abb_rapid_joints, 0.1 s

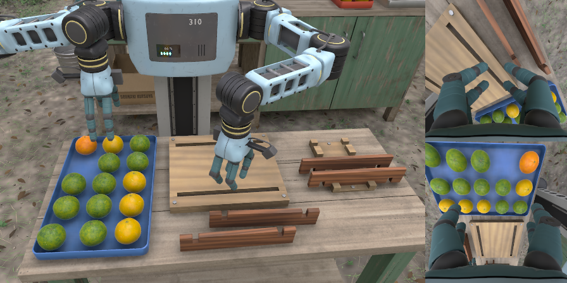R joints 96 57 -75 122 -76 105 67, 382 -190 203, 0 0 -100, -100 0 0, 112, tips 19 -66 131, 19 66 131, -19 66 131, -19 -66 131. L joints 92 27 -87 84 -88 94 20, 516 95 125, 0 0 -100, 80 -60 0, 25, tips 19 21 131, 19 -21 130, -19 -21 130, -19 21 130. Torso joints 645. Base. Camera 1055 -17 692, -76 9 -65, 10 99 3
T_ROB_R: MoveAbsJ [96.3,56.6,-75.1,122.0,-76.3,104.8,67.4], vmax, fine, tool0;
T_ROB_R: g_MoveTo 111.7;
T_ROB_R: Set_thumb [18.6,-65.9,131.2];
T_ROB_R: Set_index [18.6,65.7,131.2];
T_ROB_R: Set_middle [-18.6,65.7,131.2];
T_ROB_R: Set_ring [-18.6,-65.7,131.2];
T_ROB_L: MoveAbsJ [92.3,27.1,-87.2,84.5,-88.4,93.9,20.5], vmax, fine, tool0;
T_ROB_L: g_MoveTo 25.4;
T_ROB_L: Set_thumb [18.6,20.6,130.7];
T_ROB_L: Set_index [18.6,-21.0,130.5];
T_ROB_L: Set_middle [-18.6,-21.0,130.5];
T_ROB_L: Set_ring [-18.6,21.2,130.5];
Set_torso [645.2];
Set_base [0.0,0.0,0.0];

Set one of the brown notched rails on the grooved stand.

T_ROB_R: MoveAbsJ [96.3,56.6,-75.1,122.0,-76.3,104.9,67.4], vmax, fine, tool0;
T_ROB_L: MoveAbsJ [90.9,28.5,-88.0,81.5,-89.6,92.4,27.5], vmax, fine, tool0;
T_ROB_L: g_MoveTo 29.2;
T_ROB_L: Set_thumb [18.5,22.7,131.3];
T_ROB_L: Set_index [18.6,-22.8,131.5];
T_ROB_L: Set_middle [-18.6,-22.8,131.5];
T_ROB_L: Set_ring [-18.6,22.9,131.4];
Set_base [0.0,0.2,0.0];
